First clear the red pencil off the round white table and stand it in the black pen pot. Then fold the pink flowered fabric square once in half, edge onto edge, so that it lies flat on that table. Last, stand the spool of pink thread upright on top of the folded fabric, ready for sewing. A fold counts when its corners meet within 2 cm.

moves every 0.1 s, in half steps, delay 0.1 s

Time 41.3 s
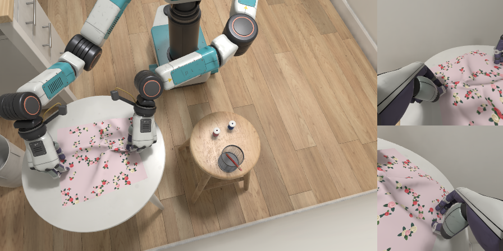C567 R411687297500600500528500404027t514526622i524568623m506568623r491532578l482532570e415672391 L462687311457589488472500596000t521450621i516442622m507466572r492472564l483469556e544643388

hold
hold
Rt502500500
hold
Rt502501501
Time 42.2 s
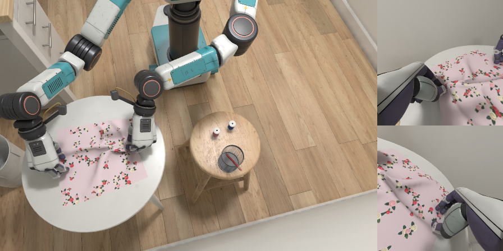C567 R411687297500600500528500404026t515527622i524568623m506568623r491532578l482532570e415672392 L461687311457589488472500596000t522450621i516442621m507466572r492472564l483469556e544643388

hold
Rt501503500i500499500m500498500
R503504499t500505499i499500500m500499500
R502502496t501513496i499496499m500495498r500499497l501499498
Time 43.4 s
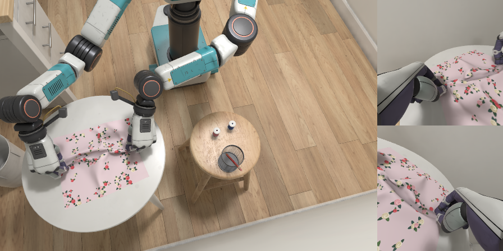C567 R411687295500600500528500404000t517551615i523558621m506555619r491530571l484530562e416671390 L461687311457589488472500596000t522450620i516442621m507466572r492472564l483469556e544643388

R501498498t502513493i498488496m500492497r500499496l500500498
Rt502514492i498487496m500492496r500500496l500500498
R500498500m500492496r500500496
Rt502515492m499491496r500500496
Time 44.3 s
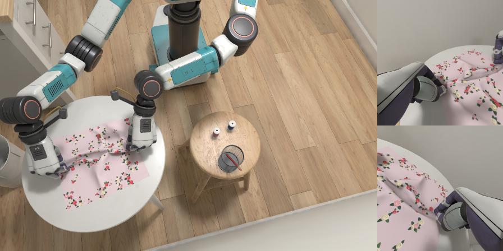C567 R411687294500600500528500404000t517551617i524557622m506552620r492529565l483531556e417671390 L461687311457589488472500596000t522450620i516442621m507466572r492472564l483469556e544643388

Rt503517490m501494497
Ri495485494
Rt504515491i495485494
Rt504515491m501495498
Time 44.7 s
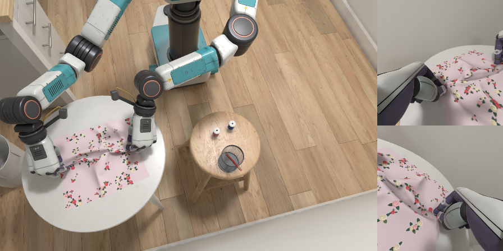C567 R411687294500600500528500404000t515556615i525555621m504545617r492529565l483531556e417671390 L461687311457589488472500596000t522450620i516442621m507466572r492472564l483469556e544643388

R502494501496500498500 L499494502496498500500
R501486503495498498500 L501486503492496499500
R501488503496496498500m501495497 L501488503
R503494499 L503496499
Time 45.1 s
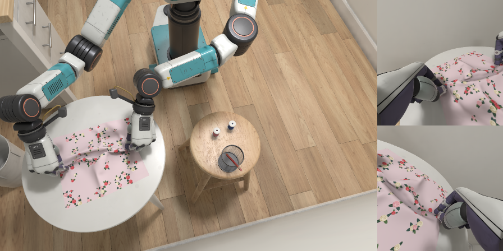C567 R411686295501600498528498404000t515556616i524556621m504545618r492529565l483531556e416671390 L461686312457589485471503596000t523450621i516442621m507466572r492472564l483469556e544642388

hold
hold
R500498500t504514491i497485494m501496497l500501500 L500498500
Rt502506496i498490497m501500500r500500496l500500498
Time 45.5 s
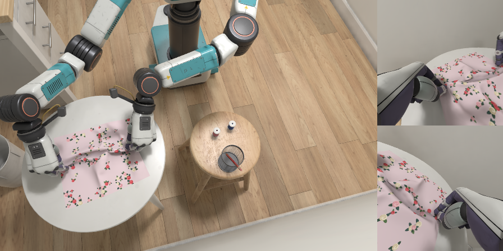C567 R412685294501600498529497404000t515556616i524556621m504545618r492529565l483531556e416671390 L461685311457589484471503596000t523450621i516442621m507466572r492472564l483469556e545642388

R498498504t501498501i500495499m501504503l500500497 L499498502
Rt500489504i500501500m501507504r500499497l501500499
R497498501t498490504i500499500r500501500l501500503
Rm500507504r500501503l501500506
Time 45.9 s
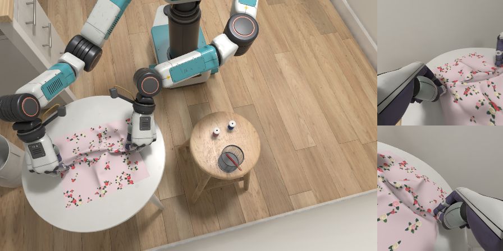C567 R412685294501600498529497404000t516554616i526556622m505545618r492528562l483531554e416671390 L461685311457589484471503596000t523450621i516442621m507466572r492472564l483469556e545642388

Rt497492503i500498500r500501505l500500507
Ri500499500l500500504
R500492500t496489503i500501500m499509504r499500503
R500484500t496488504i501500500m499509505r499501506l500501508
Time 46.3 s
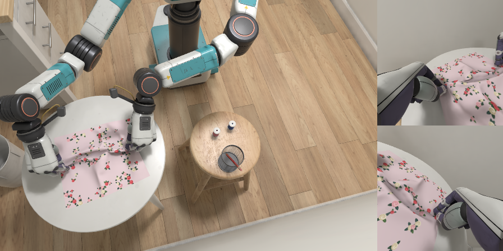C567 R411685294501600498529497404000t517553616i526557622m505545618r492529567l483531559e416671390 L461685311457589484471503596000t523450621i516442621m507466572r492472564l483469556e545642388

R506482496502500501500t496482504i500503501m500513505r499501506l500501506
R512488488504498502500t496480504i500507501m499514504
R511494490504498502500t497481502i499510502m499512502r500501503l500500502
Rt499486501i500511502m501513501r500501503l500500502
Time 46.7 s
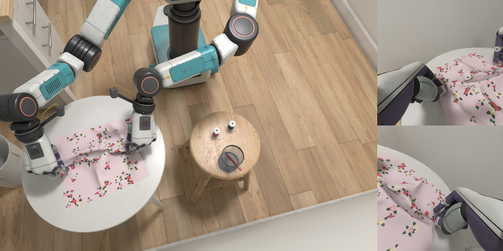C567 R413682293501600499530499405005t514538620i527560622m504556623r491530574l483531565e417669388 L461685311457589484471503596000t523450621i516442621m507466572r492472564l483469556e545642388

Rt501491501i499509501m501510500r500501503l500500502
Rr500501503l500501505
Ri498502500m501503499
Rt501500501r500500501
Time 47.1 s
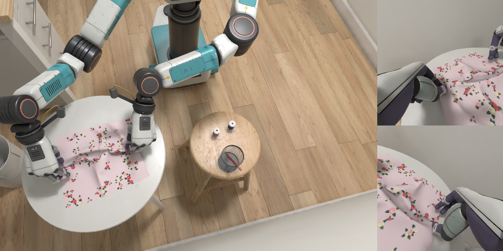C567 R413682292500600500530500405030t513525621i526571624m505569624r491531577l482531567e417668387 L461685311457589484471503596000t523450621i516442621m507466572r492472564l483469556e545642388

Ri499499500
R500500500t501501500i500498499 L500498500
R497498501t501501500i499498499m501500500
R496498500t501501500 L498498499
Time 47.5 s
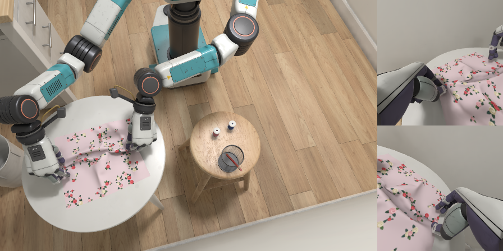C567 R413682292500600500530500405030t514525622i524570624m506570623r491532579l482532570e417668387 L462685311457589484471503596000t523450621i516442621m507466572r492472564l483469556e545642388

hold
L499500502
hold
R502500501 L504498502
R502500501 L502498501
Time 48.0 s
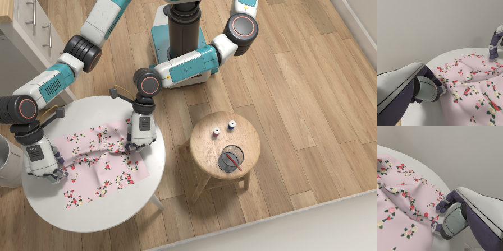C567 R413682292500600500530500405029t515525622i523569623m507570623r491532579l482532570e417668387 L461685311457589484471503596000t523450621i516442621m507466572r492472564l483469556e544642388

R504500502t500502500i500499500m500497500
R508506501t500504500i500496500m500496500
R508512501
R504514502t500504499i500499500m500498499r500499498
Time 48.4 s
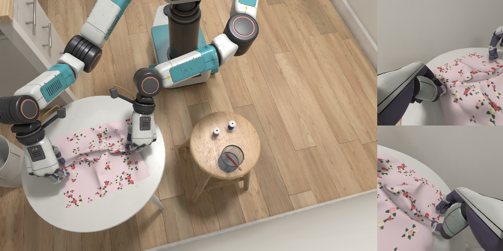C567 R414683292500600500530500405026t515527622i523568623m507568623r491532579l482532570e417669387 L462685311457589484471503596000t523450621i516442621m507466572r492472564l483469556e545642388

R501514503t500499500m500499500r500500499
R502512501t500501500i500499500m500499500
R500510500t501505499i500497500m500497500r500499497l500500499
Rt501510497i500494499m500495498r500499496l501499497
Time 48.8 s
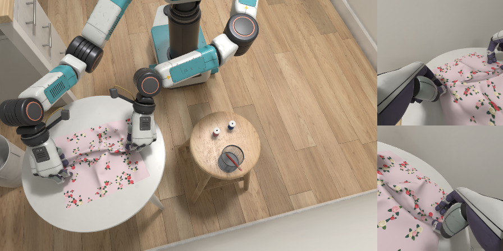C567 R414687293500600500530500405022t515529622i523567623m506566623r491532579l482532570e418670388 L462685311457589484471503596000t523450621i516442621m507466572r492472564l483469556e545642388

Rt501510497r500499497
R499502502t500502499i500499499m500499499l501500499
R500500504t499493502i500505500m500505501r500500501l500501502
R499500506t499488503i500507501m500508502r500501502
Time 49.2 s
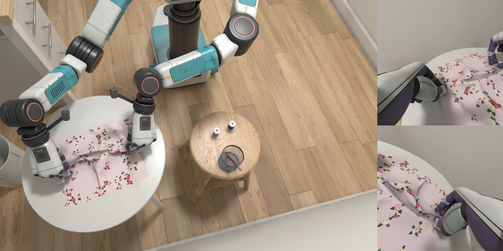C567 R414687292500600500530500405008t516538619i523562622m506561621r491531576l483531567e418671388 L462685311457589484471503596000t523450621i516442621m507466572r492472564l483469556e545642388

R498498505i500507501
R498500505t500489502i500506501m500508502l500501502
R498502504i500502500
R501502503t500490501i500503500m500508501
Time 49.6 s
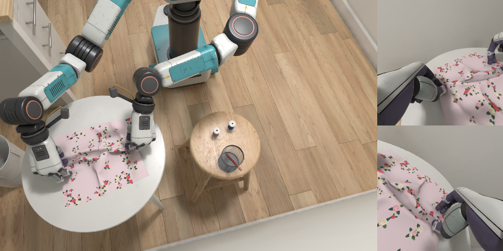C567 R413687294500600500530500405025t515528621i523569623m506568623r491532578l482532569e417671389 L461685312457589484471503596000t523450621i516442621m507466572r492472564l483469556e544642388

R501502503t500493501i500501500m500505500l500500501
R500502504t500491500i500504500m499507500
Rt500492500m499506500
R498502504m500503500
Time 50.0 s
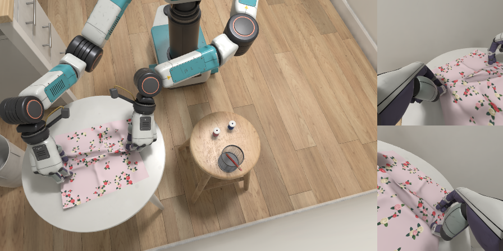C567 R414687294500600500530500405036t515522622i523572623m506575623r491532578l482532570e417671389 L462685311457589484471503596000t523450621i516442621m507466572r492472564l483469556e545642388

R497502503m500503500 L497498503
Rt500504500i500498500m500498500r500499499
R499502502t501510499i500495500m500495499r500499496l501499497
Rt501513498i500494500m500493499l502499496 L500500500
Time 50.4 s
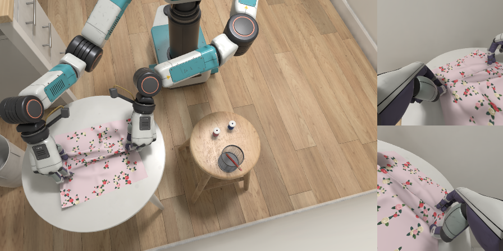C567 R413687295500600500530500405041t515519621i523574623m506576623r491532578l482532570e417671390 L461685311457589484471503596000t523450621i516442621m507466572r492472564l483469556e545642388

Ri500495499r500499496
Rm500496499r500499496l502499496
Rt500502500i500497499m500497500r500499496l501499496
Rt499498501i500499500m500499500r500499496
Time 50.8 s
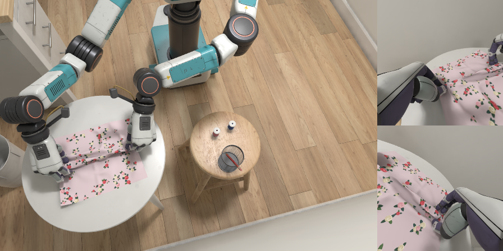C567 R413687295500600500530500405023t516531620i523568622m506570622r492530575l483531566e417672390 L461685311457589484471503596000t523450621i516442621m507466572r492472564l483469556e545642388

Rt499496502i500501501m500501501r500499496l500500498
Ri500501501r500500496l500501500
Rr500500498l500501502
Ri500499500m500500501r500500501l500501503
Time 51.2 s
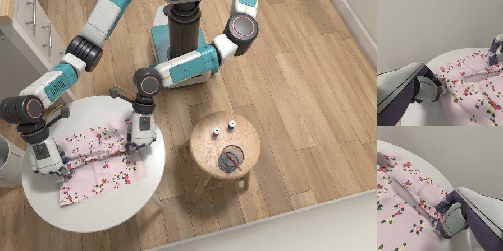C567 R413687295500600500530500405024t516530621i523568623m506569622r492529571l483530562e417672390 L461685311457589484471503596000t523450621i516442621m507466572r492472564l483469556e545642388

Rr500500502
R499498502498500499500t499497501i500501500r500501502
R499494502495500498500t500498501i501500500r499502506l499501507
R501494498494500499500t500501500m500499500 L500498500
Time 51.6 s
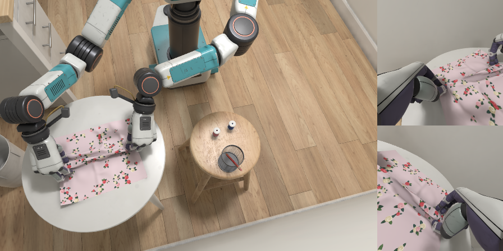C567 R414687295500600499530499405025t515528621i523567623m506569623r492530573l483531564e417672390 L462685311457589484471503596000t523450621i516442621m507466572r492472564l483469556e545642388

R499496497t500506499i500497500m500497499r500500502l500501504
Rt501511497i499495499m500495498r500499496l501500497
Rt500499500i499500500m501500500r500499500l500501501
R500500500t500496501i500502500m500501501r500500501
